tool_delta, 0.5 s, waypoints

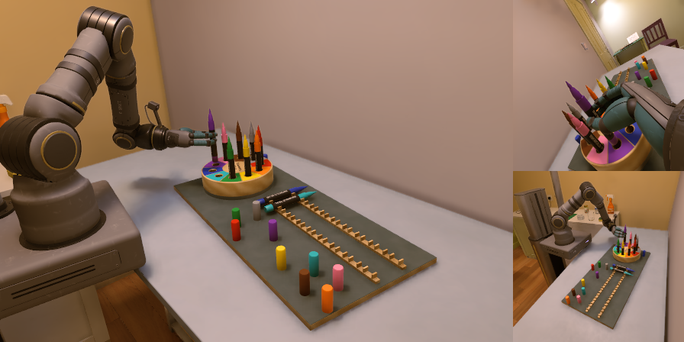R -143 330 999, 84 18 51, 51 0 -86, 11, tips 13 27 104, 18 51 105, 4 52 105. Base. Camera 474, -3 40 92, 100 7 0

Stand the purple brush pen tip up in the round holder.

R491500501500502498489t501510497i500494498m500498499 B500500500
